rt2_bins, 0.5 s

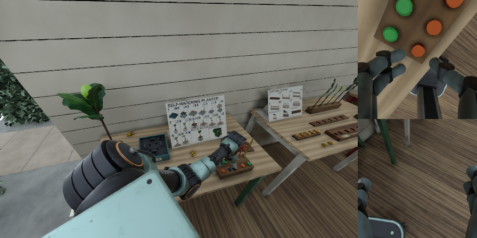R 306 -246 955, 78 7 -63, 17 -98 10, 126, tips 0 -75 146, 12 74 147, -12 74 147. L 571 242 905, -1 0 -100, 15 -99 0, 32, tips 0 25 146, 12 -24 146, -12 -24 146. Base. Head 53 39. Camera 102 69 1608, 46 63 -63, 80 -59 0

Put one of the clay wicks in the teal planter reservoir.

0 128 128 128 128 128 128 0 128 128 128 128 128 128 128 128 128 128 126 116 128 127 130 190 128 128 128 128 128 128 128 128 128 128 128 128 128 128
